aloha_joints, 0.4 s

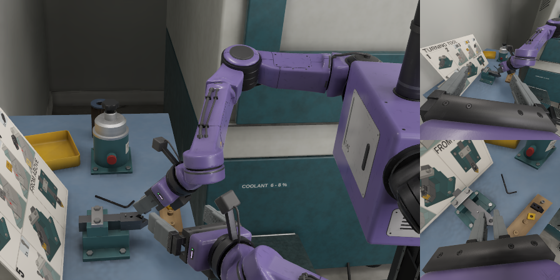R joints 92 9 76 90 15 115 77, 563 -17 98, 58 -34 -74, -51 -86 0, 18. L joints 136 103 46 123 -22 -45 116, 479 255 273, 52 -83 -18, -85 -49 -18, 94. Torso joints 753. Camera 485 984 842, -5 -87 -50, -100 1 7
[2.376, 1.805, 0.797, 2.150, -0.377, -0.777, 2.016, 1.00, 1.602, 0.154, 1.327, 1.571, 0.257, 2.002, 1.339, 0.19, 0.753]

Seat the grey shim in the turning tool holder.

[2.377, 1.805, 0.796, 2.149, -0.375, -0.778, 2.015, 1.00, 1.594, 0.125, 1.330, 1.527, 0.260, 1.996, 1.334, 0.16, 0.753]
